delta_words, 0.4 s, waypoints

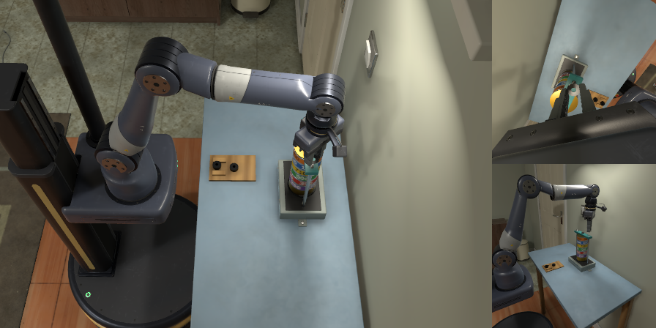R 169 991 655, 0 100 1, -77 0 -64, 23. Base. Camera 1284, 1 84 54, 100 -1 0

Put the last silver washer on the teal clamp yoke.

R right 1 down 11 away 1 close 8 B500500500
